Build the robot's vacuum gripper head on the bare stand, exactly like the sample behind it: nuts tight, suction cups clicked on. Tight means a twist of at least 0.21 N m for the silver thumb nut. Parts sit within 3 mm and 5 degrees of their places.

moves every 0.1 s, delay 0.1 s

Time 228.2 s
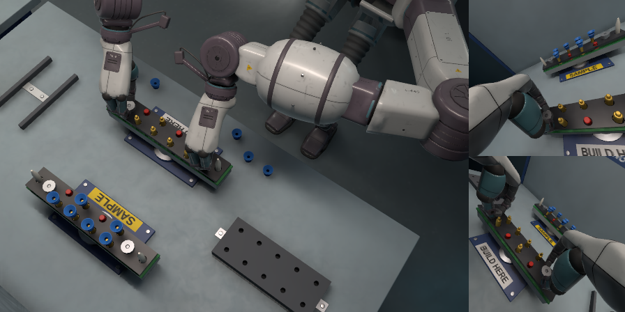C563 R439737407501600500468500405009t517537653i524577654m509554586e409687542 L486738376501600500532500595009t524463653i524423654m508445587e602679363

R501499498500546501500t509521494i503483495m500500496 L500501498501546501500t497477493i503519494m500500496
R500499499500547501500t510518495i502487496m500500496e509484456 L500501498502547501500t493479493m500500496e543520497
R500499499501545502500t512517496i501489497m500501497 L501501497501545501500i503518494m500500496
R500499499501542502500t514515497i500490497m500501498e512486454 L502501496501542501500t491483494i503516495m500500496
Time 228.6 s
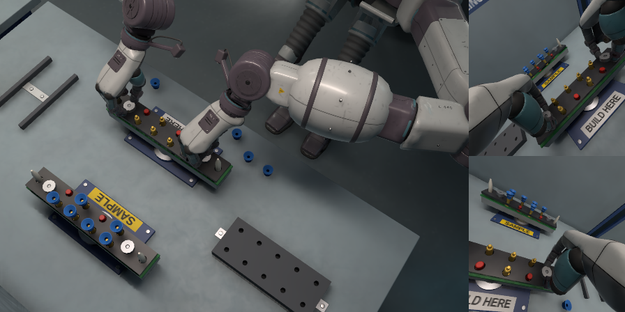C563 R439737407501600499417501444007t513538652i525577654m509554581e411682530 L485738376501600500583499556006t529461653i524424654m509445582e618686362

R502499498501539502500t515514497i501491497m500502498 L502501495501538501500t488485495i502514496m500499497
R502499496501526501500t515512498i501493498 L503501493501525501500t494486496i502512496e510509500
R502499494502511501500t514511498i500494499 L502501493501511501500t493488497i502510497e507504500
Rt516510498i500495498 Lt491490497i502509497e503502500
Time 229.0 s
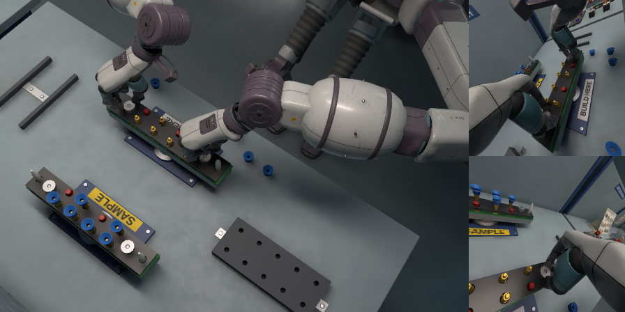C563 R438737408500600500401500484007t512538652i524576654m509556579e415679516 L485738377499600500599501516003t533458652i524425654m509444579e625691362

Rt515509499i500496499 Lt489492498i501508498
Rt511507499i500497499 Lt493494498i501507498
Rt505502500i500499500 Lt493498499i501503499m500500502
Rt500499500i500499500 Lt491506501i499496500m500501509
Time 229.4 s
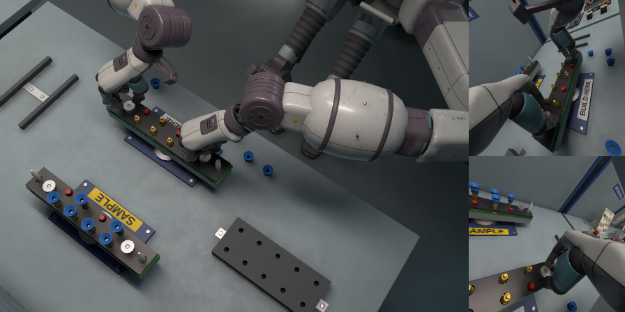C563 R438737408500600501401500484008t512538652i524577654m509556579e415679515 L485738377499600501599501515003t533458652i524424654m509444579e625691362

Ri500501500 Lt490512501i498490500m500501507
Rt501500500 Lt489513501i498489501m500501511
Rt501500500 Lt491510500i499491501
Rt501498500i500501500 Lt494506500i500496500m500500506
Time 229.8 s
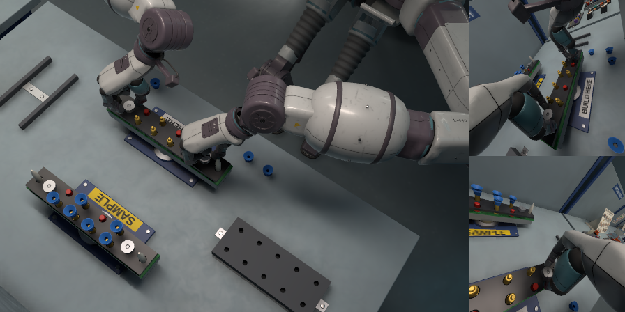C563 R439736406500600501401500485011t511536652i523579654m509556578e416678514 L486738375499600501599501515018t524469653i522415654m509446589e626691362

Rt503493500i499506500m500499504 L500501500i500498500
Rt508492500i499510500m500499507 Lt500499500
Rt508494501i499507500m500501508 Lt501498500
R500500500t506498501m500500507 L500500500t502493500i500503500m500500499
